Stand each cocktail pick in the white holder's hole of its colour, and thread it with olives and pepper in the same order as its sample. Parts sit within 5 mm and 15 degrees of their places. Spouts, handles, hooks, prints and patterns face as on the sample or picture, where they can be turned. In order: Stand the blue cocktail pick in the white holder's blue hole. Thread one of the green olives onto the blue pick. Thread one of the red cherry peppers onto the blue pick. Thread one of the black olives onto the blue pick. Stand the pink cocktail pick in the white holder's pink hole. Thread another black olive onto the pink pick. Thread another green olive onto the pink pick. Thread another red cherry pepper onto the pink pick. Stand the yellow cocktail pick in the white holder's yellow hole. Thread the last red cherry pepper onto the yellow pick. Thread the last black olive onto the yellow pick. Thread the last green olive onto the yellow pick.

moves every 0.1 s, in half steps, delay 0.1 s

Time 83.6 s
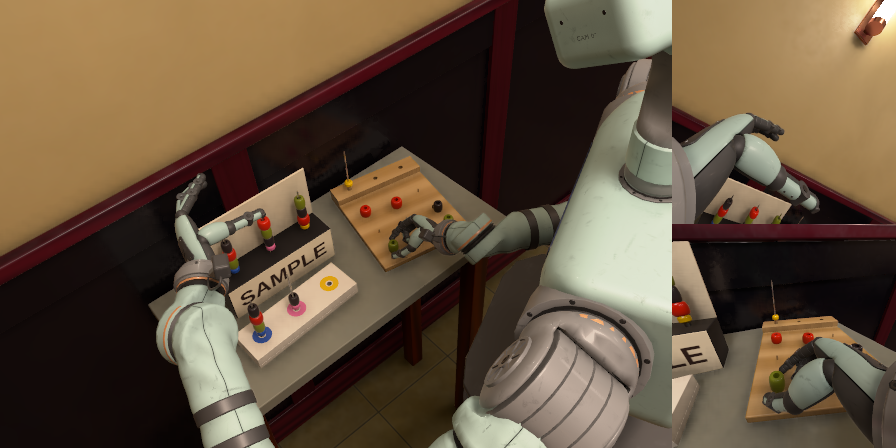C547 R497735449425566498497500600020t513517604i513562605m505537562e604706439 L443642394554504584582519447081t513510603i518411604m503411605e471676287

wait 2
Rt500505500i500495500
hold
Ri500494500
Rt500504500i500494500
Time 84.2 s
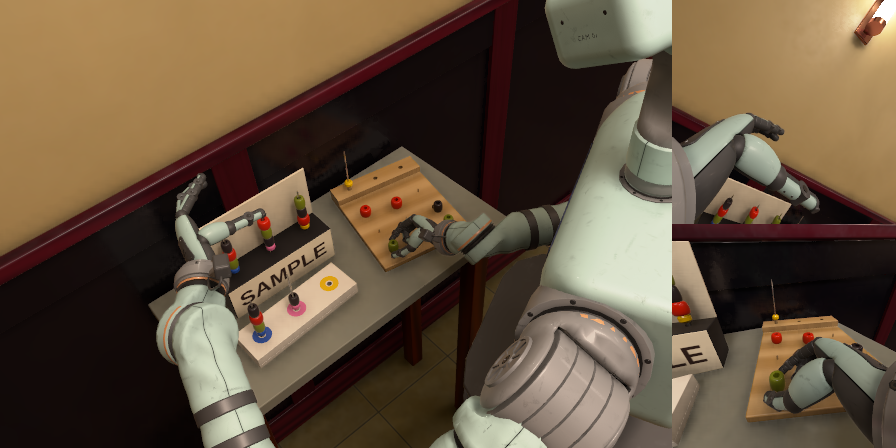C547 R497735449425566498497500600014t513521604i513558606m505537562e604706439 L443642394554504584582519447081t513510603i518411604m503411605e471676287

Rt500504500i500494500
Ri500494500
Rt499504500
Rt500502500i501495499
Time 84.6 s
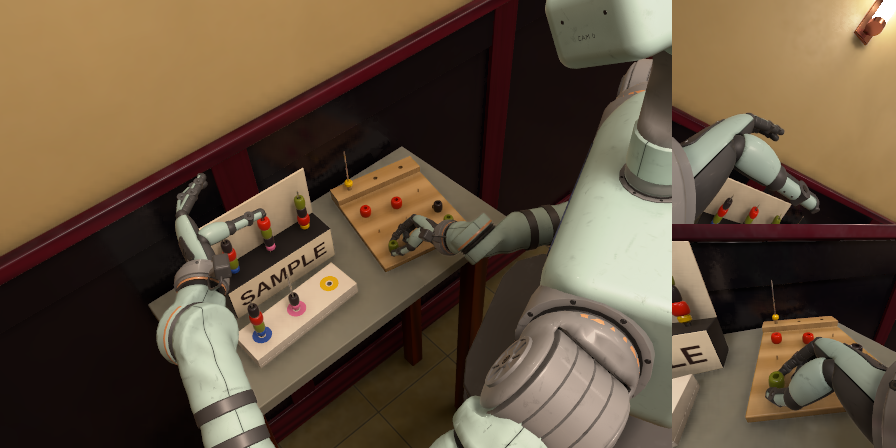C547 R497735449425566498497500600009t513524605i513553606m505537562e604706439 L443642394554504584582519447081t513510603i518411604m503411605e471676287

Rt500507498i501490497m500500498
Rt501513496i502485495m500500497
R502490500t501514495i502485494
R502478500t502515495i503484494m500500497e499500506
